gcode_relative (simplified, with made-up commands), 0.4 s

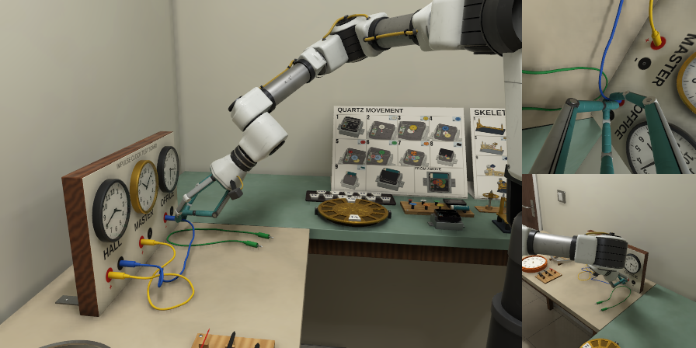R 623 -377 55, 70 -8 -71, 70 -8 71, 7, tips 0 15 188, 7 4 199, -5 -4 197. Camera 405 567 433, 3 -96 -27, -100 -3 0

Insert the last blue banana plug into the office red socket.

G91 G1 X-0.2 Y0.1 Z0.1 A0.0 B0.0 C0.0 S16.8
M100 (thumb) 0.0 14.3 -8.7
M100 (index) 7.4 4.3 -0.7
M100 (middle) -9.1 13.1 3.9
